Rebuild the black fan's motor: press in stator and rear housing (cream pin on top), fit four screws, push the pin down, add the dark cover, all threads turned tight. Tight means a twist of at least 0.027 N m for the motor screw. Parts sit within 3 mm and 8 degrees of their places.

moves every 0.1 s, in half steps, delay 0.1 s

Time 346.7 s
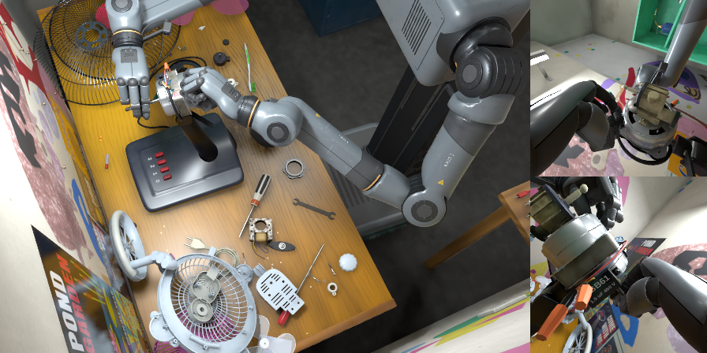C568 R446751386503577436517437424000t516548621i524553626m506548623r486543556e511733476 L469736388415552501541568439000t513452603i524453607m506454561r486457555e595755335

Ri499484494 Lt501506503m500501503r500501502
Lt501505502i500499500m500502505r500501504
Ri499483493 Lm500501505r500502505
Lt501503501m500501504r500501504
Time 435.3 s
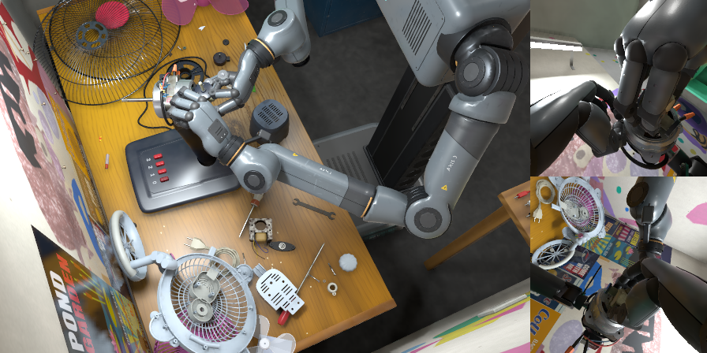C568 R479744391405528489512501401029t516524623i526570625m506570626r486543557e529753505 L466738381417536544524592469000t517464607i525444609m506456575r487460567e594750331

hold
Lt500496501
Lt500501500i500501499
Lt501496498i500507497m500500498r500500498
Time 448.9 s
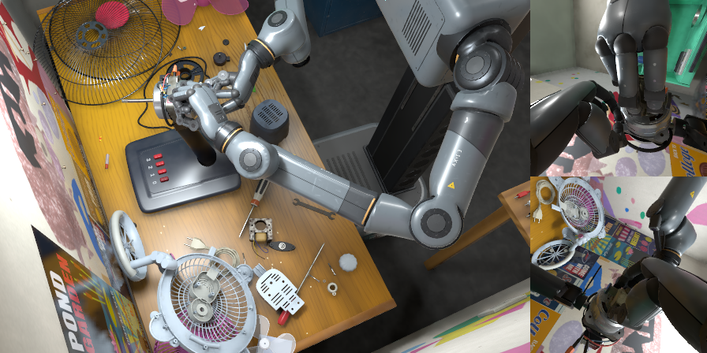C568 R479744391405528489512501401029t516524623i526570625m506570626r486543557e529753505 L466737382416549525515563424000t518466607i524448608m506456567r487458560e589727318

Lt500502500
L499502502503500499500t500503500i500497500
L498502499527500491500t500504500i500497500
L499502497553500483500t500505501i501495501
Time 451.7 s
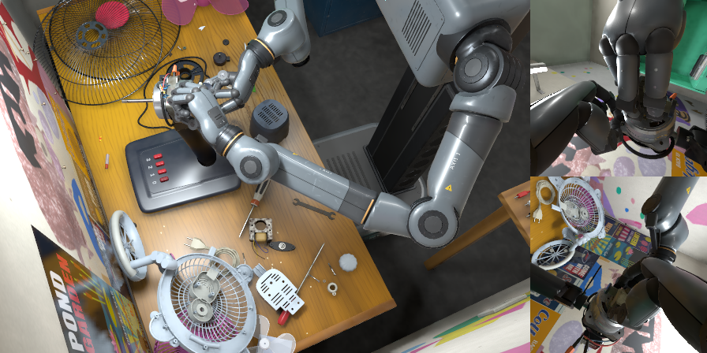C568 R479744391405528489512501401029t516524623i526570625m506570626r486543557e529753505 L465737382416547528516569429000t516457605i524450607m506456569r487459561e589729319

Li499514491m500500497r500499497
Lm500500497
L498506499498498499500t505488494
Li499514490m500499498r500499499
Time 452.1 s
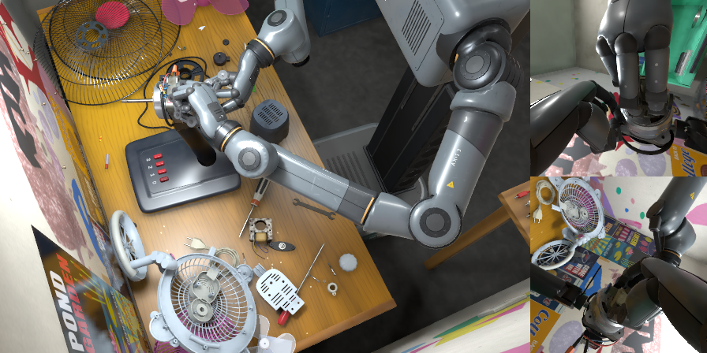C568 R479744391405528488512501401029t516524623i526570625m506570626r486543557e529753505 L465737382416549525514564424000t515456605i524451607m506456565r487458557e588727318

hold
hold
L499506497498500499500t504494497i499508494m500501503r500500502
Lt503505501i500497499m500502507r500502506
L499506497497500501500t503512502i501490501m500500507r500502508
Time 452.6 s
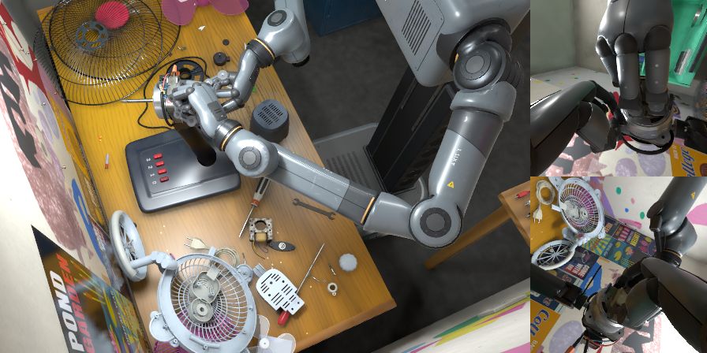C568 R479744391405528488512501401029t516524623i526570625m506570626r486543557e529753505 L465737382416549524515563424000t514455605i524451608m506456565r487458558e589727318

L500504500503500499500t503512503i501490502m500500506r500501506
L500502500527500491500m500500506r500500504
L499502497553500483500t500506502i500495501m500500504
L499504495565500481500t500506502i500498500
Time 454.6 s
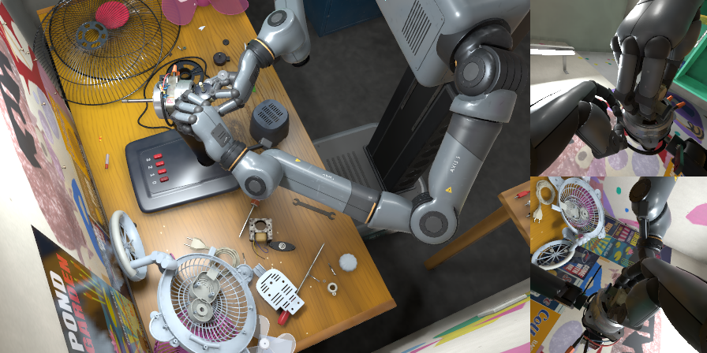C568 R479744391405528489512501401029t516524623i526570625m506570626r486543557e529753505 L467741379417538541521589460004t517468608i525440608m506456575r487459566e595746327

hold
L492504502
hold
Li500498503
hold
L492502502
L491502504i500497503
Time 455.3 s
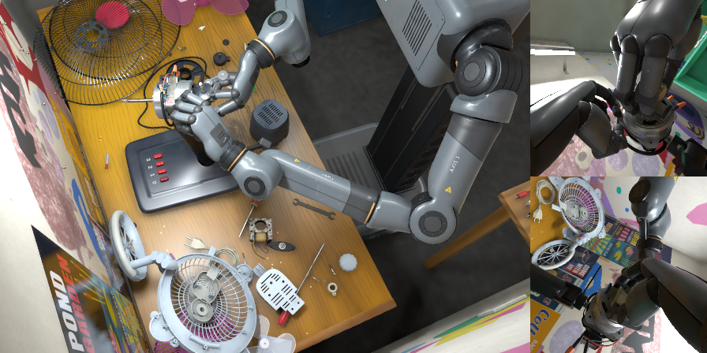C568 R479744391405528489512501401029t516524623i526570625m506570626r486543557e529753505 L467740379417538541521589460003t517468608i525441608m506456575r487459566e594746327

L492500505
L492500505i500496504
L492498505i500495504
hold
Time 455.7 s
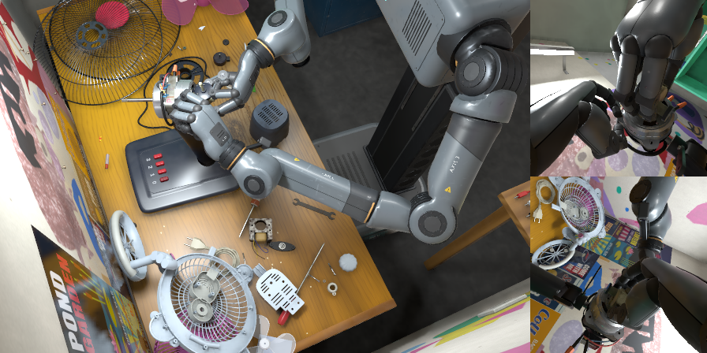C568 R479744391405528489512501401029t516524623i526570625m506570626r486543557e529753505 L466740379417538541521589460003t517468608i525442608m506456575r487459566e594746327

R503500502
Li501494504
hold
Li501493505
hold
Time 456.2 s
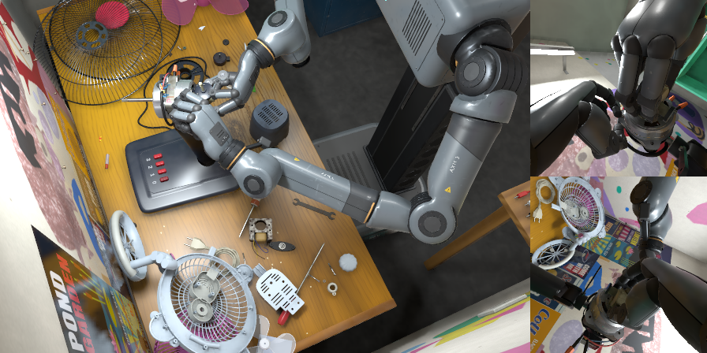C568 R479744391405528489512501401029t516524623i526570625m506570626r486543557e529753504 L466740379417538541521589460003t517468608i525441608m506456575r487459566e594746327

L495502504
L497502505
L501500505i501493504
L504498505
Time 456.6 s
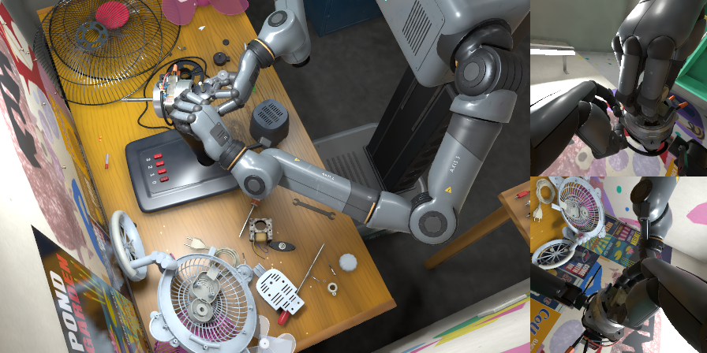C568 R479744391405528489512501401029t516524623i526570625m506570626r486543557e529753504 L467740379417538541522589460004t517468608i525440610m506456575r487459566e595746326

L503494507
L500488512i500496502
L497484512i500501499
L499488509i500505497
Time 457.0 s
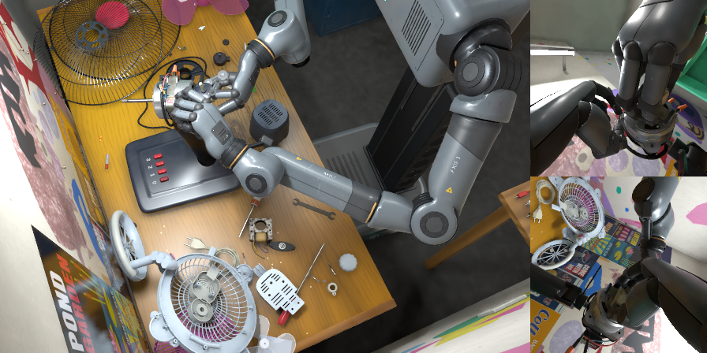C568 R479744391405528489512501401029t516524623i526570625m506570626r486543557e529753505 L467738380417539540522589460007t517468608i526434613m506456575r487459566e595746326

Li500505497
L502498501
hold
hold
hold
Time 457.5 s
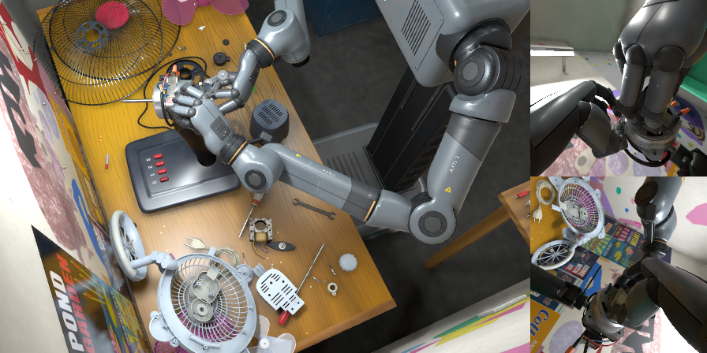C568 R479744391405528488512501401029t516524623i526570625m506570626r486543557e529753505 L467737380417539540522589460004t517468608i525439609m506456575r487459566e595746326

L503500499
hold
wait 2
L501506494
L503512488
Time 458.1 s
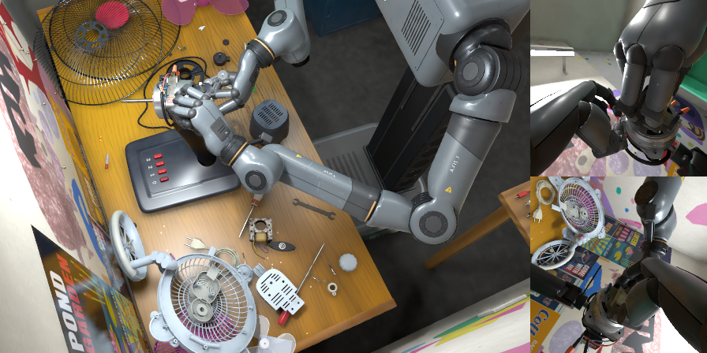C568 R479744391405528488512501401029t516524623i526570625m506570626r486543557e529753505 L467738380417539540522589460004t517468608i525439609m506456575r487459566e595745326

L505516489
L504516493
L502512497
L498506499
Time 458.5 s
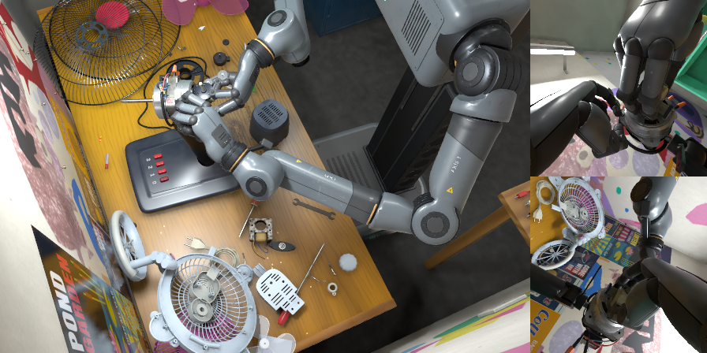C568 R479744391405528488512501401029t516524623i526570625m506570626r486543557e529753505 L467741378417539540522589460004t517468608i525439609m506456575r487459566e596746326

L496502502
L494500506
L492500505
L492500505
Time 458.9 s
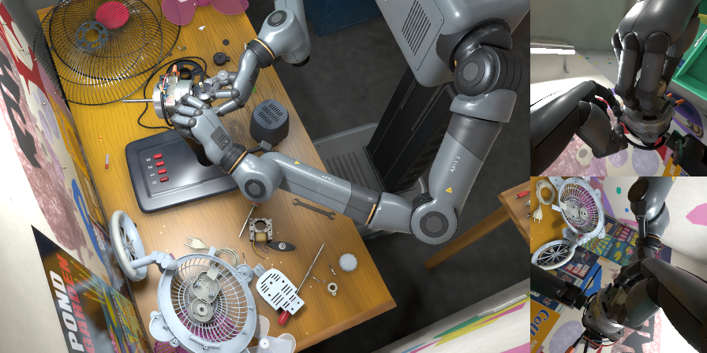C568 R479744391405528489512501401029t516524623i526570625m506570626r486543557e529753505 L467742378417538540522589460003t517468608i525441608m506456575r487459566e595746327

R502498504 L494502506
L494502506
Li500497502
hold
Li500496503
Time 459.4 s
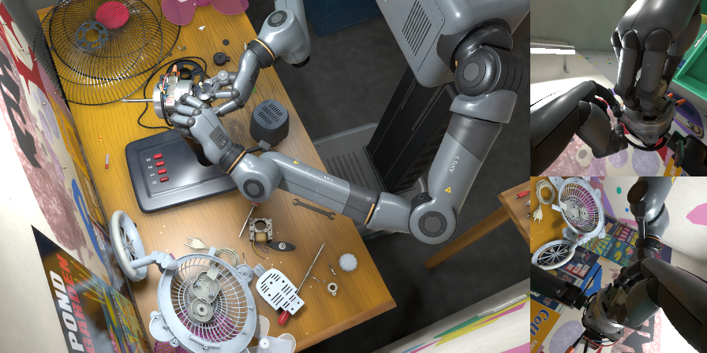C568 R479744391405528489512501401029t516524623i526570625m506570626r486543557e529753505 L466741378417538541522589460003t517468608i525442607m506456575r487459566e594746327

L494500506
L494498506i500495504
L494496506
L494496506i501494504
L494494506
R504500500 L495494504i501492504
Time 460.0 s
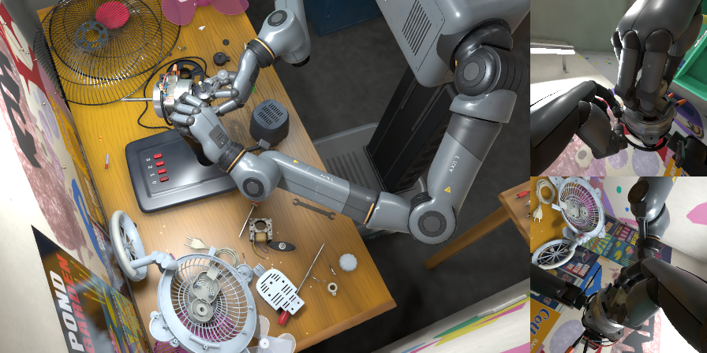C568 R479744391405528489512501401029t516524623i526570625m506570626r486543557e529753505 L466741378417538541522589460002t517468608i525442608m506456575r487459566e594746327

Li501492505
Li501491505
R503500502
hold
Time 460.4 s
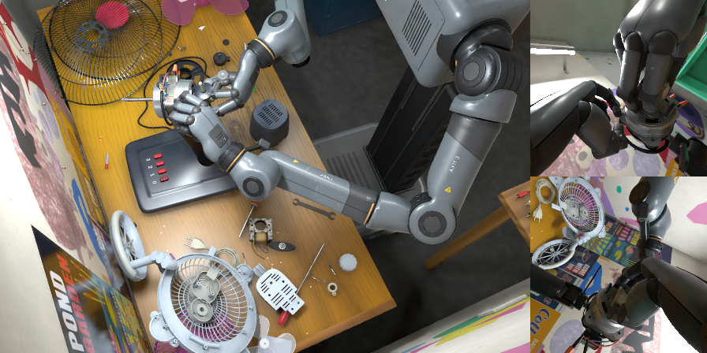C568 R479744391405528489511501401029t516524623i526570625m506570626r486543557e529753504 L466740378417538541521589460004t517468608i525440609m506456575r487459566e594745326

hold
L497500505
L501500503
L505498503
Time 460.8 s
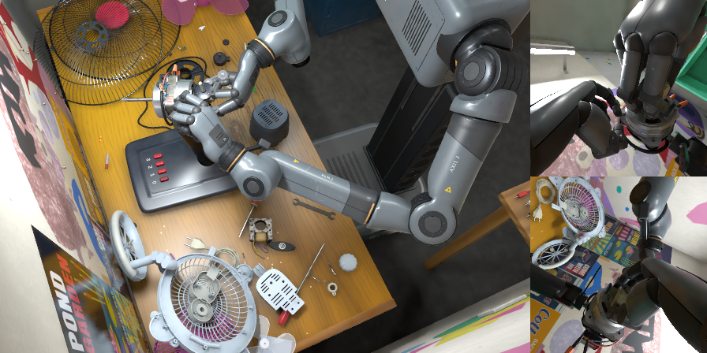C568 R479744391405528489512501401029t516524623i526570625m506570626r486543557e529753504 L466740378417538541522589460004t517468608i525438610m506456575r487459566e595745326

L507496504
L504490509
L500486516i500499501
L499486513i500504498
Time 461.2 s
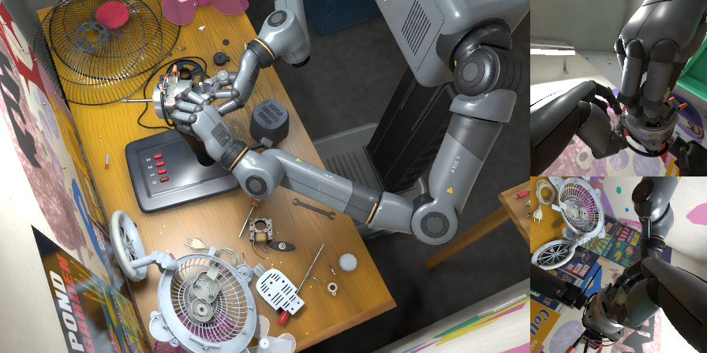C568 R479744391405528489512501401029t516524623i526570625m506570626r486543557e529753505 L467739379417539540522589460007t517468608i526434612m506456575r487459566e595745326

L500492507i500506497
hold
hold
L503500499i500501499
L504508493
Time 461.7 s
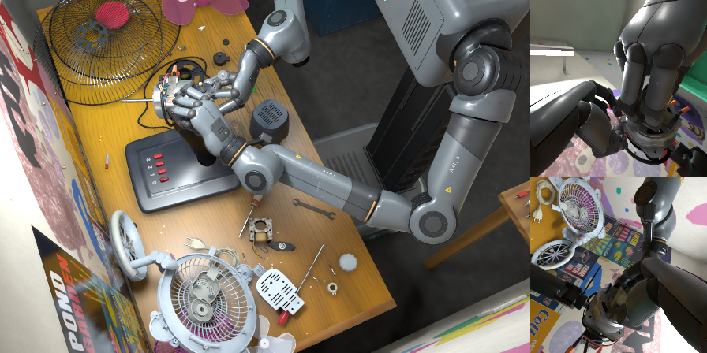C568 R479744391405528488512501401029t516524623i526570625m506570626r486543557e529753505 L467738380417539540522589460004t517468608i525439609m506456575r487459566e595746326

L506516487
L503518490
L499516497
L493510503
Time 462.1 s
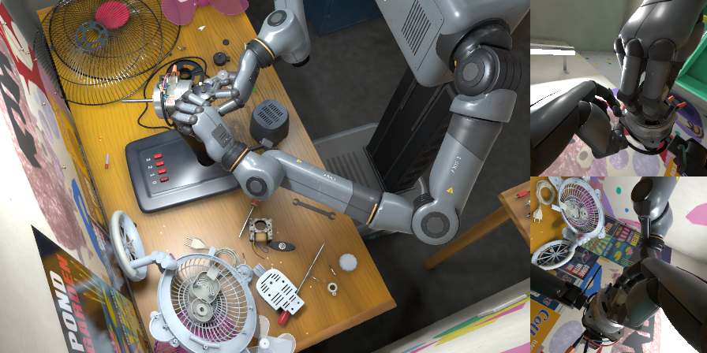C568 R479744391405528488512501401029t516524623i526570625m506570626r486543557e529753505 L467741378417539540522589460004t517468608i525440609m506456575r487459566e596746326

L490504505
L490500505i500499501
hold
L491502506i500497503
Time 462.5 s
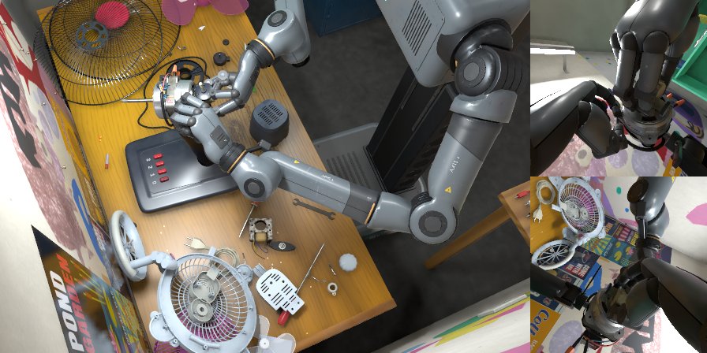C568 R479744391405528489512501401029t516524623i526570625m506570626r486543557e529753505 L466741378417538541521589460002t517468608i525442607m506456575r487459566e594746327

hold
R502498504 Li500496504
Li500495504
R502500504 Li501494504
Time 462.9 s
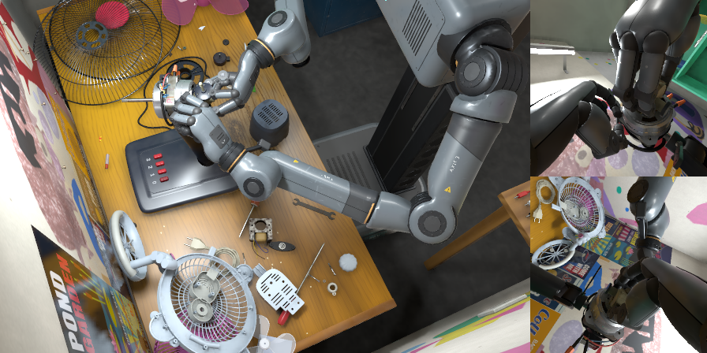C568 R479744391405528489512501401029t516524623i526570625m506570626r486543557e529753505 L466741378417538541521589460002t517468608i525442607m506456575r487459566e594746327

L491500504
L491498504
L491496504i501493504
R503500502 L492496505
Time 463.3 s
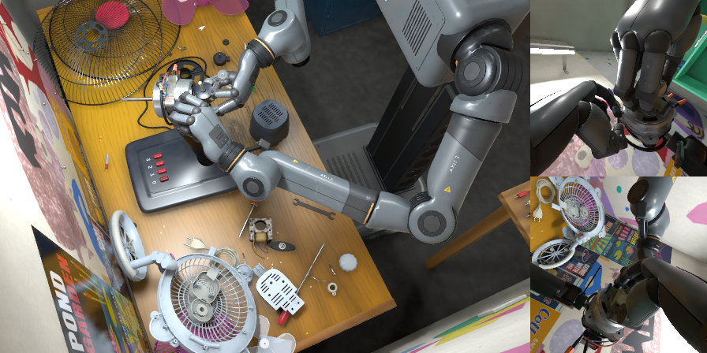C568 R479744392405528489511501401029t516524623i526570625m506570626r486543557e529753505 L466741378417538541521589460003t517468608i525442608m506456575r487459566e594746327

L493494508i501493505
R504500500 L493494508i501492505
hold
Li501492505
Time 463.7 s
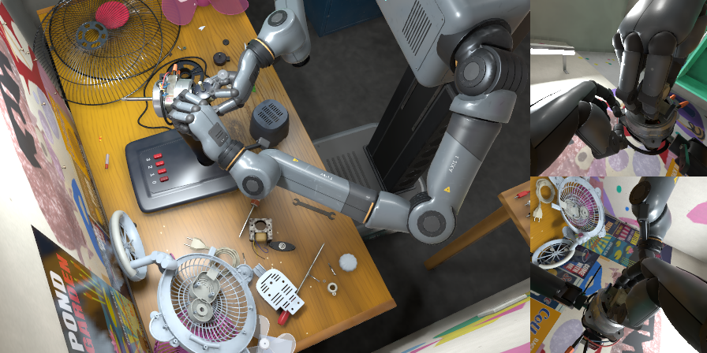C568 R479744391405528490511501401029t516524623i526570625m506570626r486543557e529753505 L466740379417538541521589460003t517468608i525441608m506456575r487459566e594745327

hold
hold
Li501492505
hold
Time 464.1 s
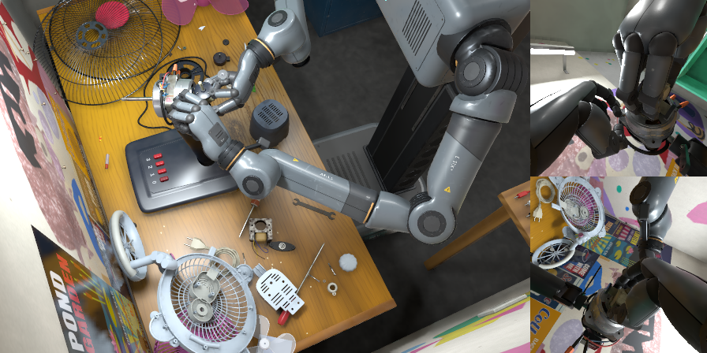C568 R479744391405528490511501401029t516524623i526570625m506570626r486543557e529753504 L466740379417538541521589460003t517468608i525440609m506456575r487459566e594745327

L497498505
L502496504i501491504
L505492508
L504488512
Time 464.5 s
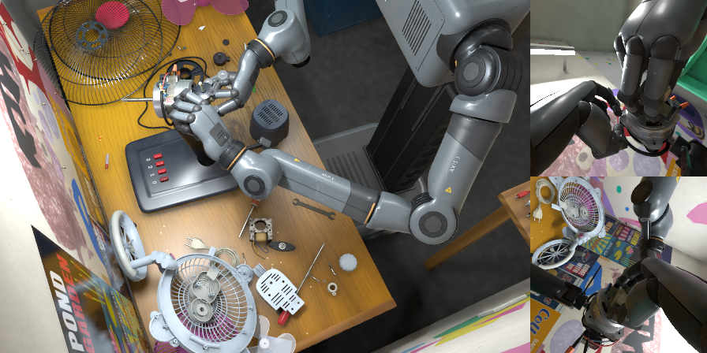C568 R479744391405528489512501401029t516524623i526570625m506570626r486543557e529753504 L467739379417539541522589460007t517468608i526433612m506456575r487459566e595745326

L504490509i500503499
L504494505i500507497
hold
Li500504498
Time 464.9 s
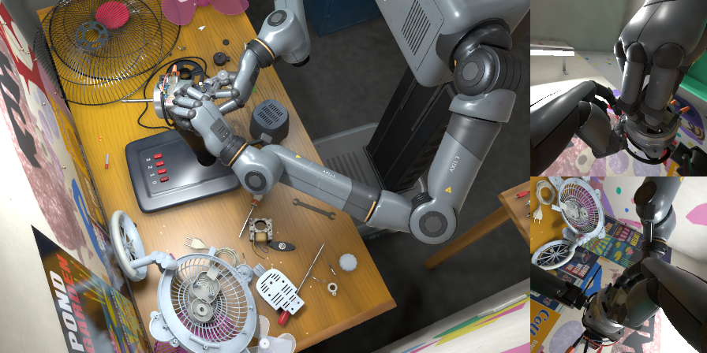C568 R479744391405528489512501401029t516524623i526570625m506570626r486543557e529753505 L467738380417539540522589460005t517468608i525438610m506456575r487459566e595746326

hold
L503504495
Rt509556466i497467487m500467482 L506512487
L505518489
L502518497
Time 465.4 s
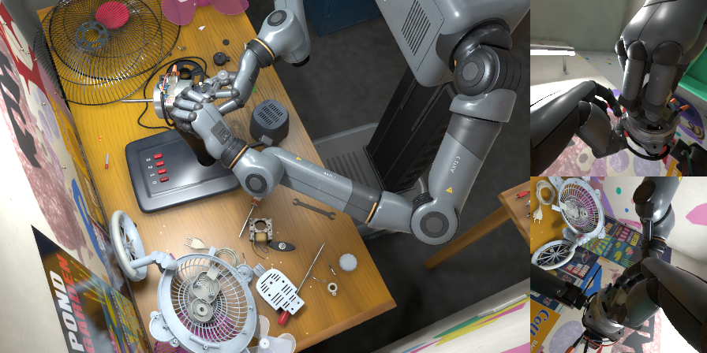C568 R479744391405528488512501401029t515524623i526570625m506570626r486543557e529753505 L467740378417539540522589460004t517468608i525440609m506456575r487459566e596745326

L496514502
L491508504
L490500505
L490500505
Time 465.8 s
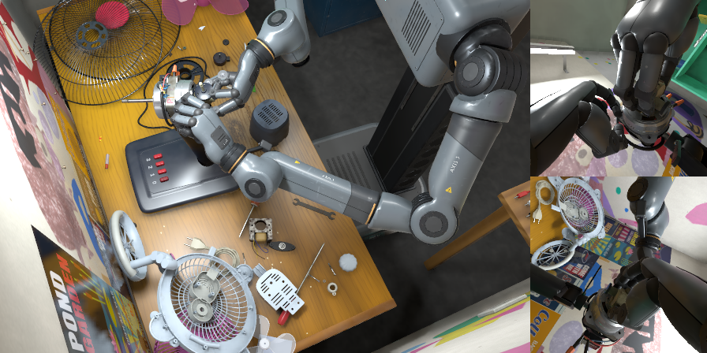C568 R479744391405528489512501401029t515524623i526570625m506570626r486543557e529753505 L467742378417538541522589460003t517468608i525441608m506456575r487459566e595746327

L491500506i500498502
R502498504 L491498506
L491496506i500496503
L492494505i501495504
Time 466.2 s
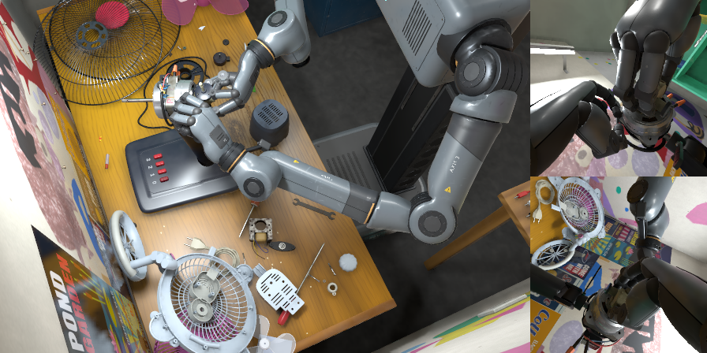C568 R479744391405528489512501401029t515524623i526570625m506570626r486543557e529753505 L466741378417538541521589460002t517468608i525443607m506456575r487459566e594746327

L493494508i501493504
L493494508
L499494506i501492505
L503494502i501492505
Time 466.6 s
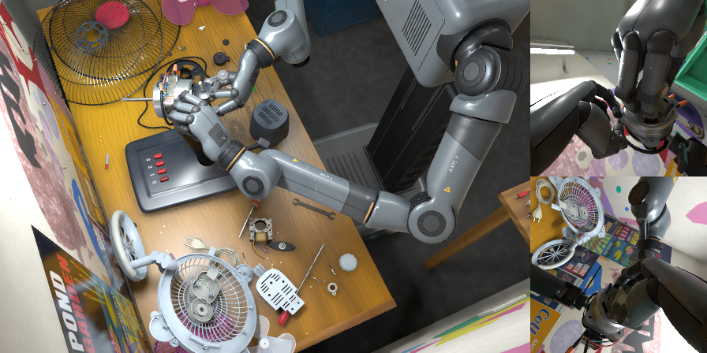C568 R479744391405528489512501401029t515524623i526570625m506570626r486543557e529753505 L466740379417538541521589460003t517468608i525442607m506456575r487459566e594746327

L505496499i501493504
L507496497
R502498504 L505498496
Li500503499
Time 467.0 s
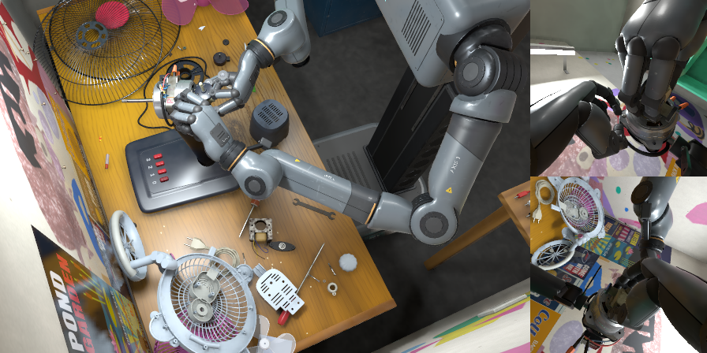C568 R479745391405528489512501401029t515524623i526570625m506570626r486543557e529753505 L467739378417539540522589460006t517468608i526434612m506456575r487459566e595745326

Li500505498
Li500505498
hold
L503506502i500501499
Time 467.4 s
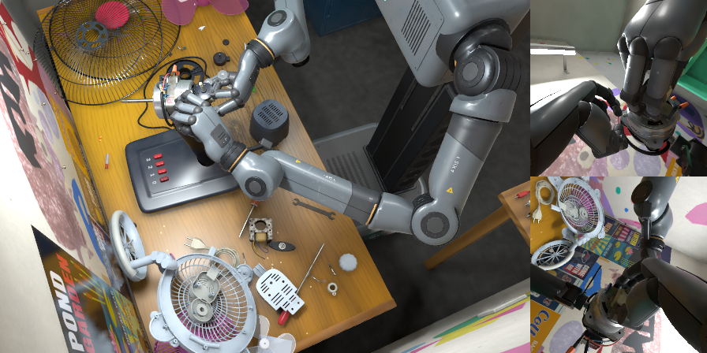C568 R479745391405528488512501401029t515524623i526570625m506570626r486543557e529753505 L467739378417539540522589460004t517468608i525439610m506456575r487459566e595745326

L503516502
L498516503
L491508506
L490500508
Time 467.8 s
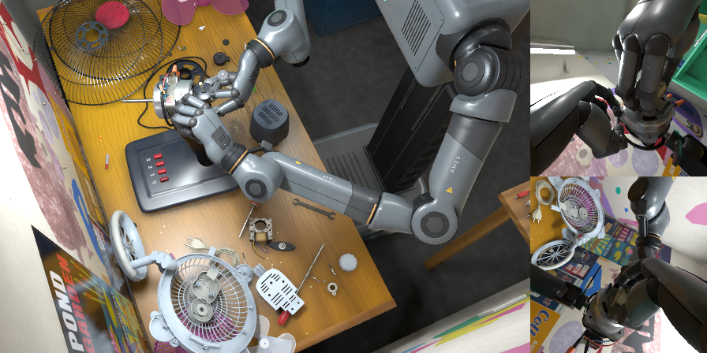C568 R479745391405528488512501401029t515524623i526570625m506570626r486543557e529753505 L467742378417538540522589460003t517468608i525440608m506456575r487459566e595746327

L491500506
L491500506i500498502
R502498504 L491498506i500497503
L492496505i500496503
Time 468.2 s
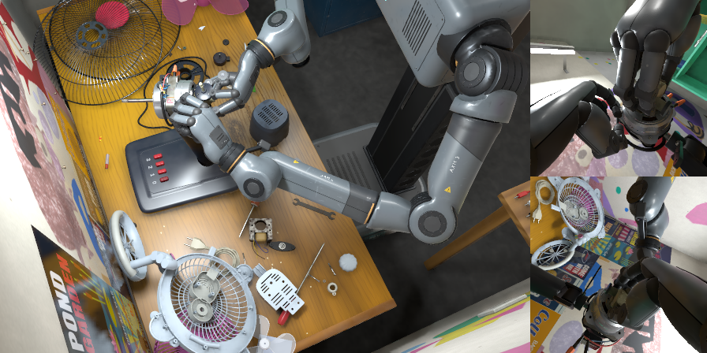C568 R479744391405528489512501401029t515524623i526570625m506570626r486543557e529753505 L466741378417538541521589460002t517468608i525443607m506456575r487459566e594746327

L492496505i500495504
L493494508i501494504
L495494509i501493505
L499492506i501492505
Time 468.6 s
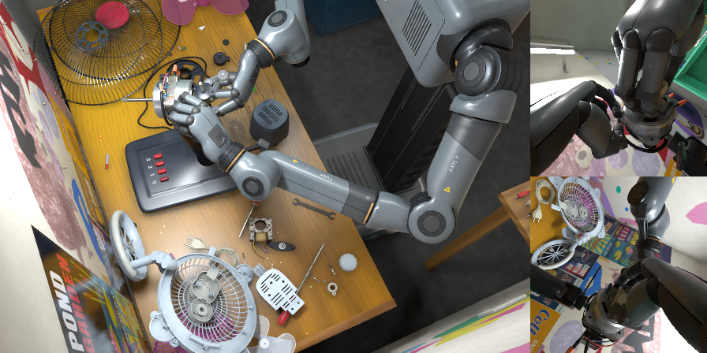C568 R479744391405528489512501401029t515524623i526570625m506570626r486543557e529753505 L466740378417538541522589460002t517468608i525443606m506456575r487459566e594746327

L504492505i501491506
L507496500
L507498497i501494503
R502498504t511556466 L503500495
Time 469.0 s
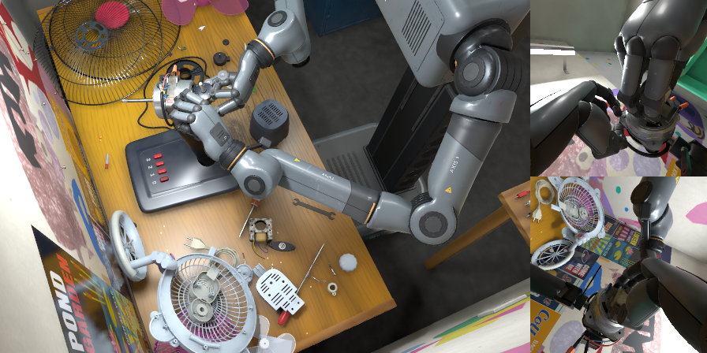C568 R479745391405528489512501401029t515524623i526570625m506570626r486543557e529753505 L467739378417539540522589460005t517468608i525436612m506456575r487459566e595745326

Li500502498
Li500505497
hold
Li500503499
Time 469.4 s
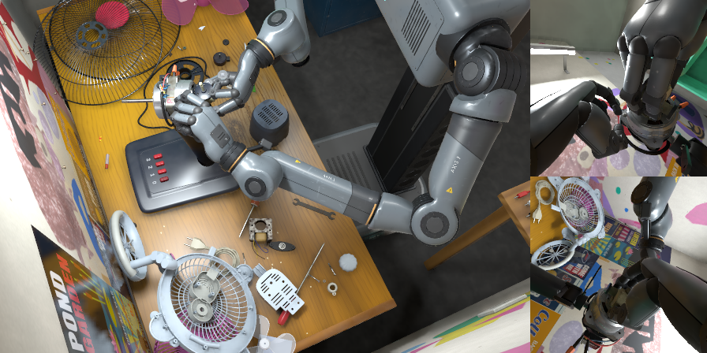C568 R479744391405528488512501401029t515524623i526570625m506570626r486543557e529753505 L467739377417539540522589460005t517468608i525438610m506456575r487459566e595745326

L503506502
L503514502
L500514504
L491508506
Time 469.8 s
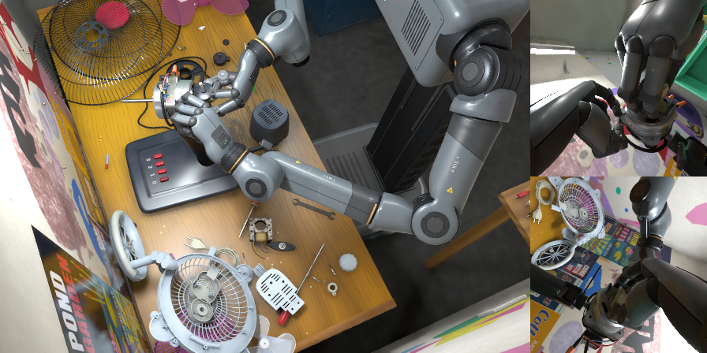C568 R479744391405528488512501401029t515524623i526570625m506570626r486543557e529753505 L467741377417539540522589460004t517468608i525440609m506456575r487459566e596746326

L490502508
L491502506
L491500506
L491498506i500497502
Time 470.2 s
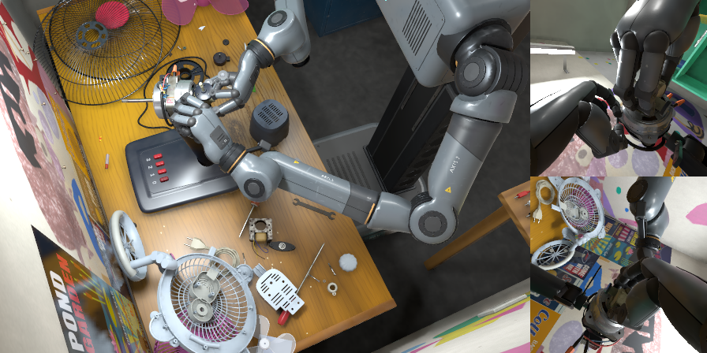C568 R479744391405528489512501401029t515524623i526570625m506570626r486543557e529753505 L466741378417538541521589460003t517468608i525442607m506456575r487459566e594746327

L491496506
R502498504 L492496505i500495503
L493494508i501494504
L495494509
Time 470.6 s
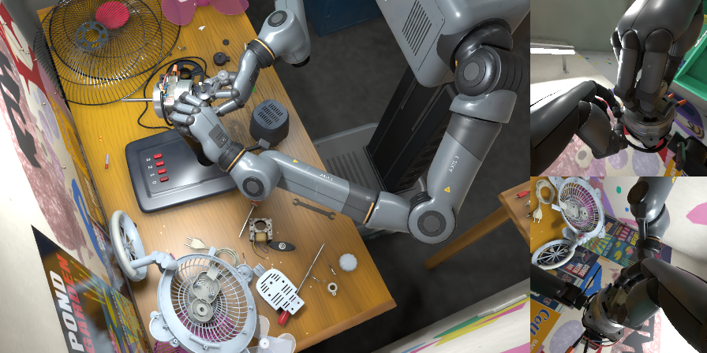C568 R479744391405528489512501401029t515524623i526570625m506570626r486543557e529753505 L466741378417538541522589460002t517468608i525443606m506456575r487459566e594746327

L499492506i501493505
R503500502 L503494502i501492505
L507496497
R503498502 L508498495
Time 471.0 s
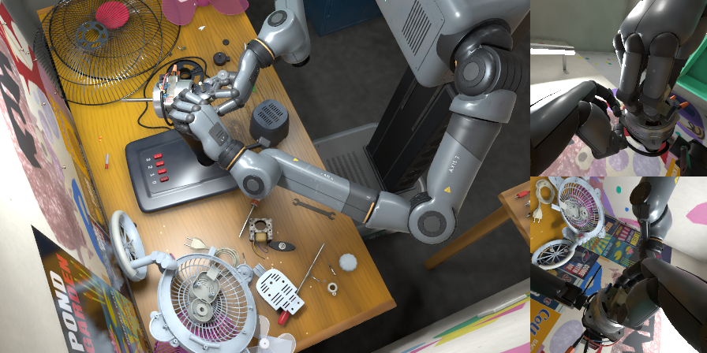C568 R479744391405528489512501401029t515524623i526570625m506570626r486543557e529753505 L466739378417538540522589460004t517468608i525439609m506456575r487459566e595745326

L505498496i500497502
Li500503499
Li500504498
Li500504497
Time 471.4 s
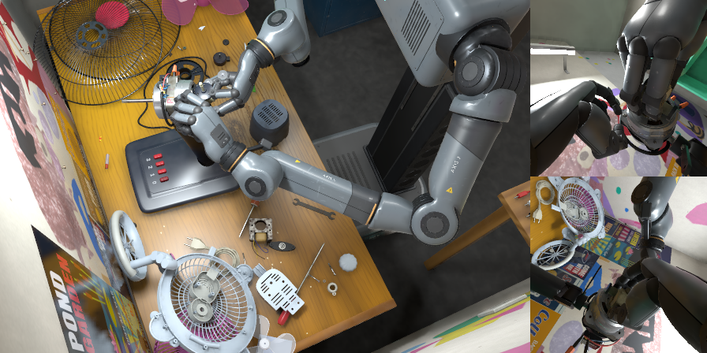C568 R479744391405528489512501401029t515524623i526570625m506570626r486543557e529753505 L467739377417539540522589460005t517468608i525437611m506456575r487459566e595745326

hold
L502506501
L503516499
L500518500
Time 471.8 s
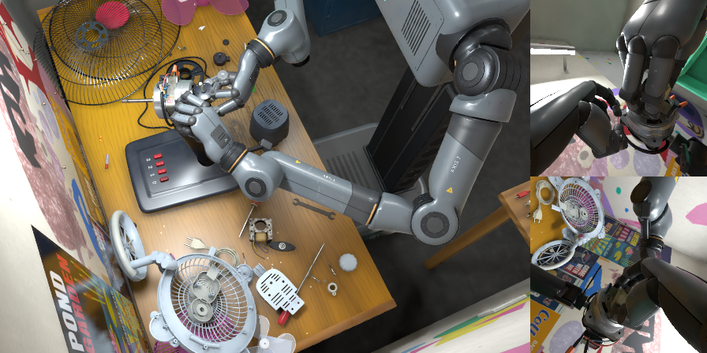C568 R479744391405528488512501401029t515524623i526570625m506570626r486543557e529753505 L467741377417539540522589460004t517468608i525439609m506456575r487459566e596746326

L493510503
L491502506
L493500508i500500501
L494498510
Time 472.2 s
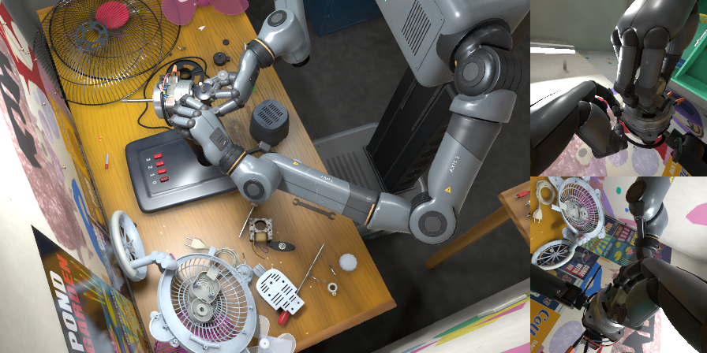C568 R479744391405528489512501401029t515524623i526570625m506570626r486543557e529753505 L466742377417538541522589460003t517468608i525441607m506456575r487459566e595746327

L494496510i500498502
R502498504 L495494511i500497503
L494494513i500496503
L494492513i501495504
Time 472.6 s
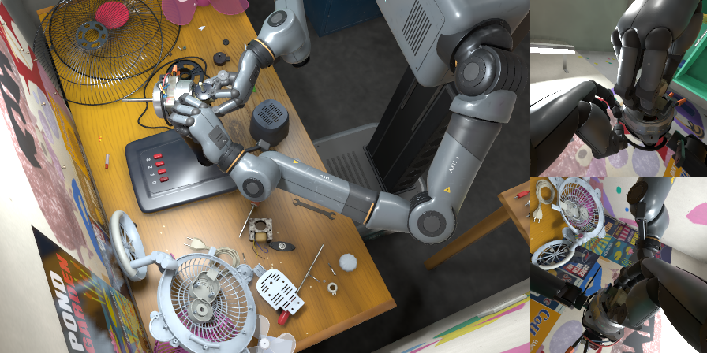C568 R479744391405528489512501401029t515524623i526570625m506570626r486543557e529753505 L466741378417538540522589460002t517468608i525443607m506456575r487459566e594746327

L495492511i501493504
R503500502 L500490507
L507490504i501491505
L510490499i501490505
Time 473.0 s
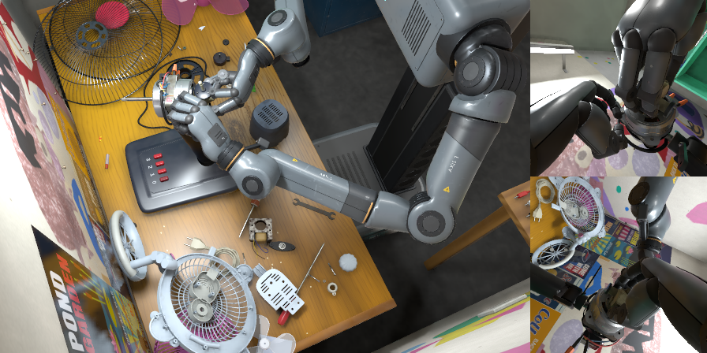C568 R479744392405528489512501401029t515524623i526570625m506570626r486543557e529753505 L466740378417539540522589460002t517468608i525443608m506456575r487459566e594746327

R504500500 L512494496i501490505
L508500498
L503500499i500501499
Li500505497
